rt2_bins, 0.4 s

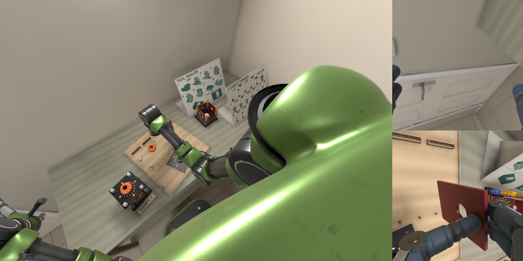R 571 -214 182, 28 -55 -79, 24 -75 61, 0, tips 0 15 130, 12 27 148, -12 27 148. L 524 427 301, 80 37 -47, -43 -20 -88, 126, tips 0 75 145, 12 -74 147, -12 -74 147. Base. Head -40 57. Camera 87 -44 901, 42 -34 -84, -64 -77 0

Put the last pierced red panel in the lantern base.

0 123 67 144 135 129 23 255 128 128 128 128 128 128 128 128 128 128 128 128 128 128 128 0 128 128 128 128 128 128 128 128 128 128 128 128 128 128
